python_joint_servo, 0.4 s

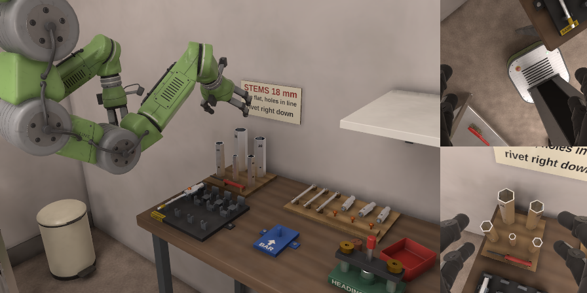R joints -3 -13 57 81 44 -97 103, 626 -104 284, 67 28 -68, 39 -92 0, 94, tips 18 -55 147, 18 55 146, -18 55 146, -18 -55 146. L joints -13 -50 90 78 72 -155 141, 375 108 215, 3 -10 -99, -50 -86 7, 126, tips 18 74 147, 18 -74 147, -18 -74 147, -18 74 147. Torso joints 780. Base. Camera -153 -905 603, 63 68 -37, 73 -69 -4
right.servo_j([-0.059, -0.221, 1.002, 1.413, 0.763, -1.690, 1.799])
right.gripper.move(0.094)
right.move_thumb(0.018, -0.055, 0.147)
right.move_index(0.018, 0.055, 0.146)
right.move_middle(-0.018, 0.055, 0.146)
right.move_ring(-0.018, -0.055, 0.146)
left.servo_j([-0.222, -0.870, 1.571, 1.367, 1.251, -2.699, 2.465])
left.gripper.move(0.126)
left.move_thumb(0.018, 0.074, 0.147)
left.move_index(0.018, -0.074, 0.147)
left.move_middle(-0.018, -0.074, 0.147)
left.move_ring(-0.018, 0.074, 0.147)
torso.move(0.780)
base.move(0.000, 0.000, 0.000)

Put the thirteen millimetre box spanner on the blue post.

right.servo_j([-0.080, -0.165, 0.912, 1.428, 0.721, -1.674, 1.833])
right.gripper.move(0.083)
right.move_thumb(0.018, -0.048, 0.147)
right.move_index(0.018, 0.048, 0.146)
right.move_middle(-0.018, 0.048, 0.146)
right.move_ring(-0.018, -0.048, 0.146)
